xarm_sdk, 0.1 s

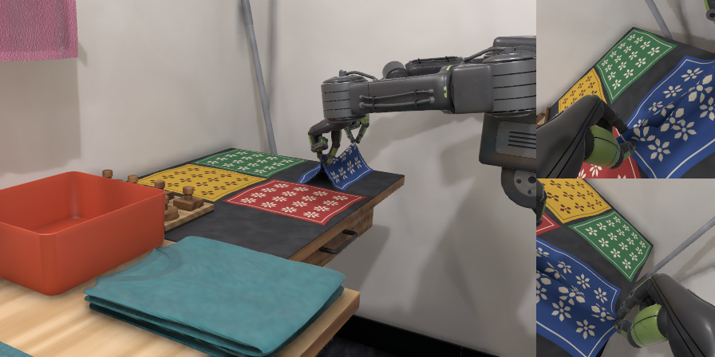R 573 -297 855, -1 1 -100, 98 19 -1, 0, tips 15 37 124, 20 50 123, 7 45 62, -10 43 56, -22 42 51. L 556 -91 830, 0 0 -100, -100 4 0, 0, tips 15 -39 123, 17 -54 124, 6 -45 63, -10 -43 56, -22 -42 51. Base. Camera -176 1244 1201, 55 -79 -27, -82 -57 2
right.set_servo_cartesian([572.6, -297.0, 854.6, -179.6, -0.5, 101.0])
right.set_gripper_position(0)
right.move_thumb(15.4, 37.5, 123.7)
right.move_index(19.9, 50.0, 123.5)
right.move_middle(6.9, 44.7, 62.5)
right.move_ring(-10.3, 42.9, 55.7)
right.move_little(-22.2, 41.6, 50.8)
left.set_servo_cartesian([556.3, -90.6, 830.1, 180.0, -0.2, -92.4])
left.set_gripper_position(0)
left.move_thumb(14.8, -38.7, 123.5)
left.move_index(16.7, -54.1, 123.8)
left.move_middle(6.3, -44.9, 63.0)
left.move_ring(-10.1, -42.7, 55.7)
left.move_little(-22.0, -42.2, 50.9)
base.move(0.0, 0.0, 0.0)

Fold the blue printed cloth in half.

right.set_servo_cartesian([580.8, -296.4, 869.5, -179.7, -0.4, 101.0])
right.move_thumb(17.0, 52.1, 118.8)
right.move_index(19.1, 39.8, 118.9)
right.move_ring(-10.8, 43.4, 56.2)
right.move_little(-21.4, 41.3, 50.9)
left.set_servo_cartesian([565.2, -90.6, 844.6, 180.0, -0.2, -92.5])
left.move_thumb(16.9, -52.5, 118.2)
left.move_index(18.6, -43.1, 119.5)
left.move_middle(6.3, -45.0, 63.0)
left.move_ring(-10.5, -42.3, 55.9)
left.move_little(-21.7, -42.2, 51.1)
